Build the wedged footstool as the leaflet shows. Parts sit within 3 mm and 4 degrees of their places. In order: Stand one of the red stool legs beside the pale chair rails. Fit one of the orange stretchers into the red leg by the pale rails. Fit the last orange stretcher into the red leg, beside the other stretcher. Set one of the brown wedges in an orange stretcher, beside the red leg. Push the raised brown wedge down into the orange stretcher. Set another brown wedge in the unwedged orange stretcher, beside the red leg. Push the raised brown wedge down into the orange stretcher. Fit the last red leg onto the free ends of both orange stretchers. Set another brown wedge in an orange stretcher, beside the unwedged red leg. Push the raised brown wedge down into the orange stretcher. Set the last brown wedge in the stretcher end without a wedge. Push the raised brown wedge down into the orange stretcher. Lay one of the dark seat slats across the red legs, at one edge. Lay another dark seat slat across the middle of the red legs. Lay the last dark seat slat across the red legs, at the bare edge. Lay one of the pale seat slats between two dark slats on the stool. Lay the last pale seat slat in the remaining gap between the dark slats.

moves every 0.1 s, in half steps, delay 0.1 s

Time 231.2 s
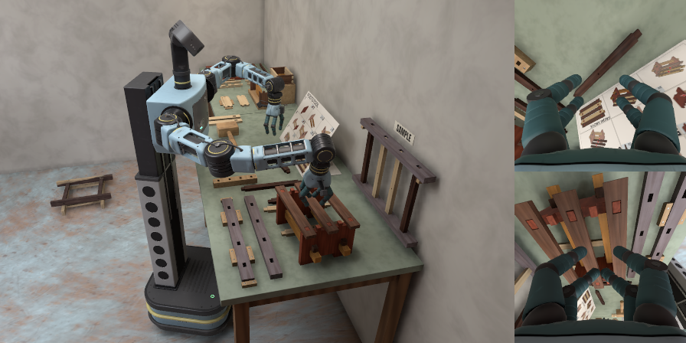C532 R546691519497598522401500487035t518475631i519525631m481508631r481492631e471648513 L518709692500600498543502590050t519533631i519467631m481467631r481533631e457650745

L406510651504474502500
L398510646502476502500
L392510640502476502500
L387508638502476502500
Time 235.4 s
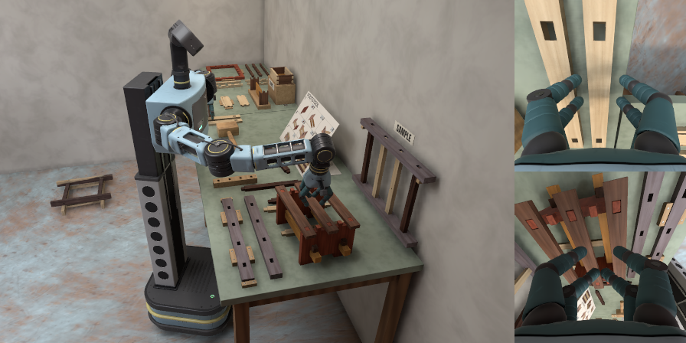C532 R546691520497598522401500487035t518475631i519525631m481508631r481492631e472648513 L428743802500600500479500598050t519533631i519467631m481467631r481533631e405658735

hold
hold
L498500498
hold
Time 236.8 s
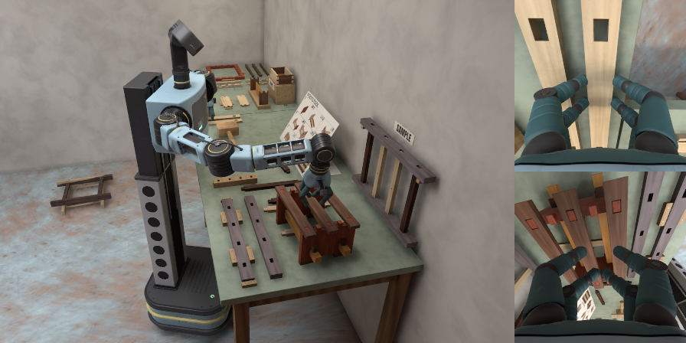C532 R546691520497598522401500487035t518475631i519525631m481508631r481492631e472648513 L428745802500600500479500598029t519522629i519477631m481477631r481522630e406659735

L498430498i500541475m500541475
L496406498t500474488e475456488
L498390498
L498388498
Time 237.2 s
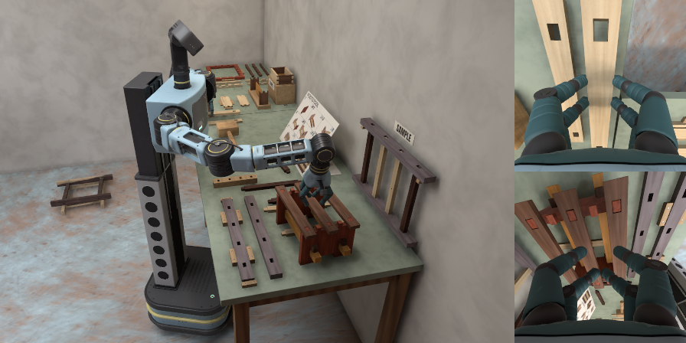C532 R546691520497598522401500487035t518475631i519525631m481508631r481492631e472648513 L428733802500600500479500598029t519522629i519477630m481477631r481522630e402653734

L498404498
L498426498
L498454500
hold
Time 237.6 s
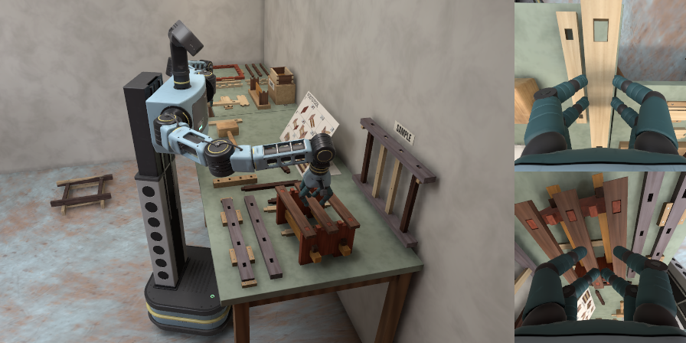C532 R546691519497598522401500487035t518475631i519525631m481508631r481492631e472648513 L428720802500600500479500598029t519522629i519477630m481477631r481522630e400647733

hold
hold
hold
B500499499
B503491493
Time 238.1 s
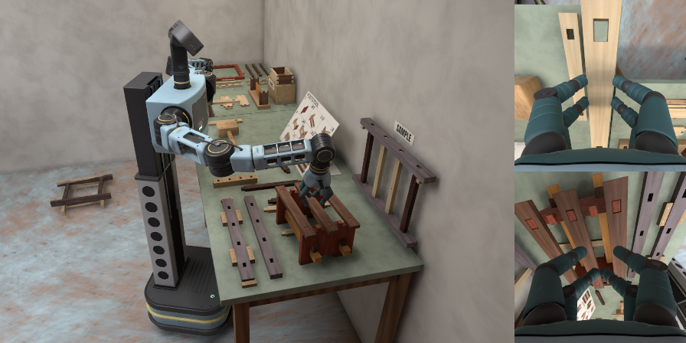C532 R546691520497598522401500487035t518475631i519525631m481508631r481492631e472648513 L428719802500600500479500598029t519522629i519477630m481477631r481522630e401646733

B508477482
B513462470
B515452462
B516448459
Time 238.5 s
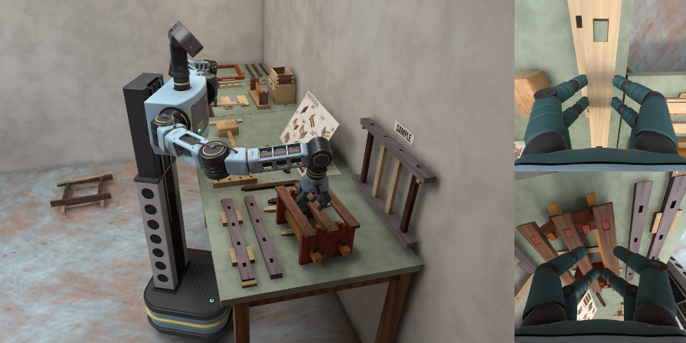C532 R541690501499598521400500493035t518475631i519525631m481508631r481492631e465648495 L440720790500600499485501599029t519522629i519477630m481477631r481522630e410646719

B516451461
B513461469
L497508510500500498500 B508476481
hold
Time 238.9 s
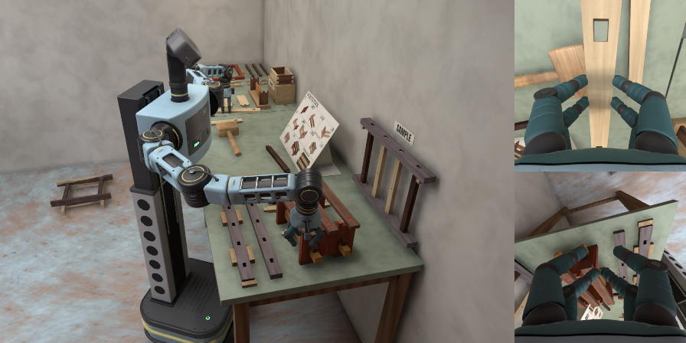C532 R530692467501597523400500504035t518475631i519525631m481508631r481492631e455648473 L460718765500600500495500600029t519522629i519477630m481477631r481522630e422646702

hold
hold
hold
hold
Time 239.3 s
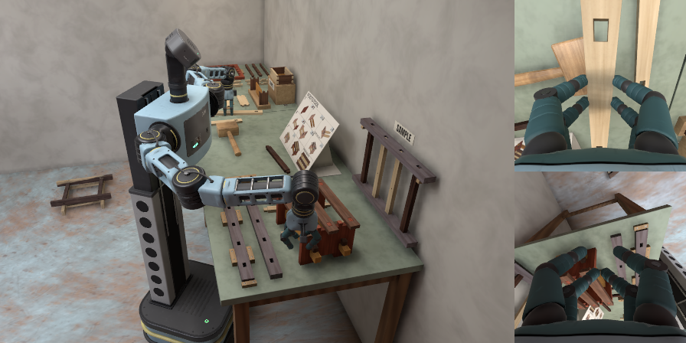C532 R530690468501598522400500504035t518475631i519525631m481508631r481492631e456648473 L460720766500600500495500600029t519522629i519477630m481477631r481522630e422646702

L499492492
hold
hold
hold
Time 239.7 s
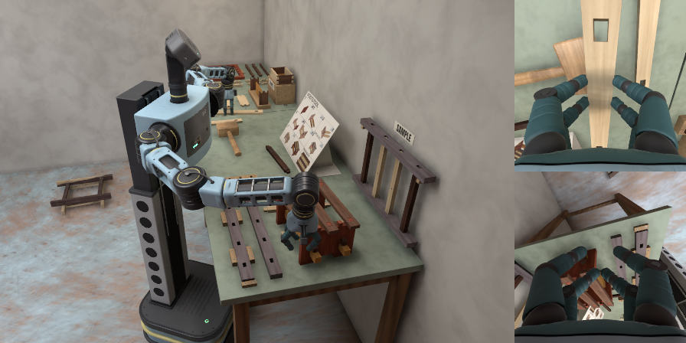C532 R530691467501598522400500504035t518475631i519525631m481508631r481492631e456648473 L461719765500600500495500600029t519522629i519477630m481477631r481522630e422646702

hold
hold
hold
L511486485500502500500
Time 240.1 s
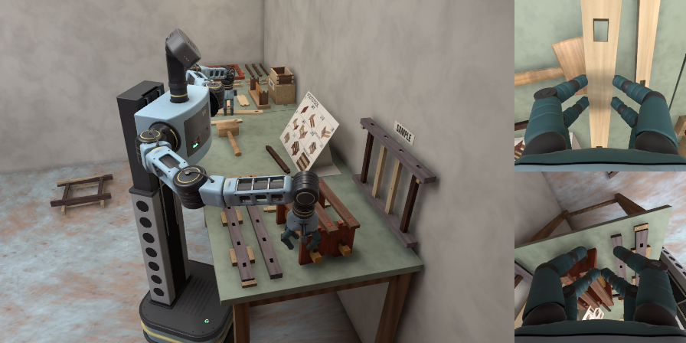C532 R530691467501598522400500504035t518475631i519525631m481508631r481492631e456648473 L461719765500600500495500600029t519522629i519477630m481477631r481522630e422646702

L528472472500506500500
L553452450500510500500
L571436431500512498500
L588424416500514498500e495458492
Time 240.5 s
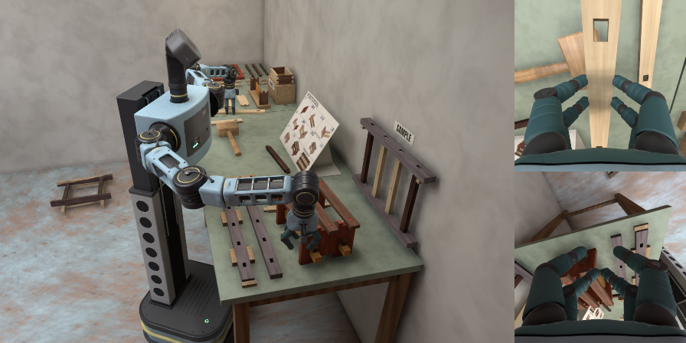C532 R530691467501598522400500504035t518475631i519525631m481508631r481492631e456648473 L467714760500600500499500600029t519522629i519477630m481477631r481522630e421642701

L598416407500516498500e502464496
L603412403498518500500e510466499
L603410401498518500500e520468505
L603410401498518500500e529470508
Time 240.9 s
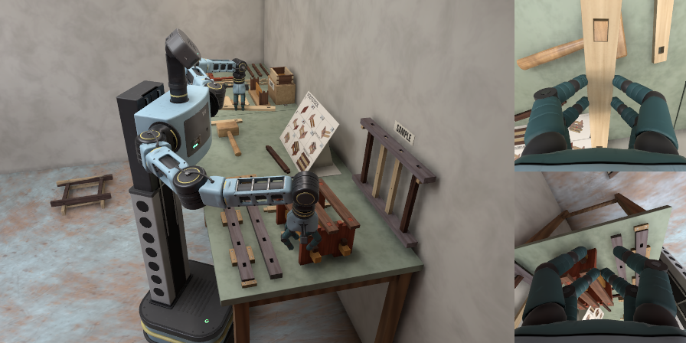C532 R530691467501598522400500504035t518475631i519525631m481508631r481492631e456648473 L483701745500600501508499600029t519522629i519477630m481477631r481522630e422636700

L605410400498518498500
L605412398498518498500
L605414396498518498500
L605420394498518498500e566486521
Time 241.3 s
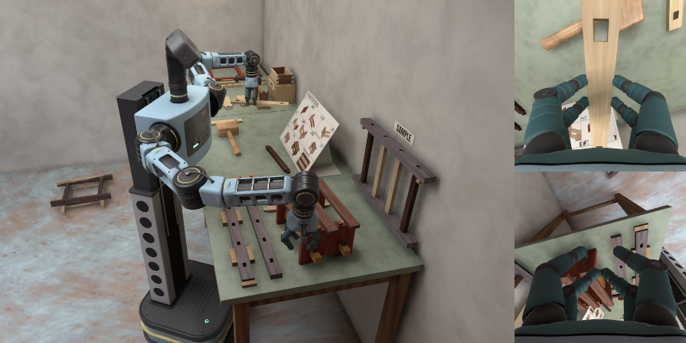C532 R530691467501598522400500504035t518475631i519525631m481508631r481492631e456648473 L497689732500600501516499599029t519522629i519477630m481477631r481522630e428631702

L607426390498520498500e576490523
L606434384498520498500e586498524
L606442380498522498500e598504523
L603454374498522498500
